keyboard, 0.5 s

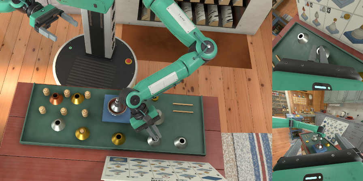R -203 916 750, 83 7 -55, -52 -25 -82, 110. L 168 1175 436, 56 69 -46, -82 37 -44, 10. Base. Camera 1233, 6 88 48, 100 -7 0

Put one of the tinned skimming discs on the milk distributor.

L> d5 f14 w3
